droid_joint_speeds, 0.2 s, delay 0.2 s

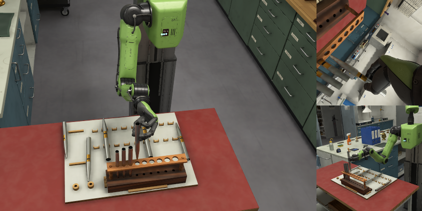R joints 25 10 107 -44 -81, 685 -269 1196, 75 -66 -2, 66 75 -1, 12, tips 15 32 124, 23 59 125, 6 59 125, -9 36 63. Torso joints 797. Base. Camera 1529 -479 2167, -69 23 -68, 25 97 6

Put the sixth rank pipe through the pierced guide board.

[0.01, 0.00, -0.02, 0.01, 0.00, 1.00, 0.000, 0.000, 0.000, 0.000, 0.000, 0.000, 0.000, 0.000, 0.000, 0.000, 0.000, 0.000, 0.000, 0.000, 0.000, 0.00]
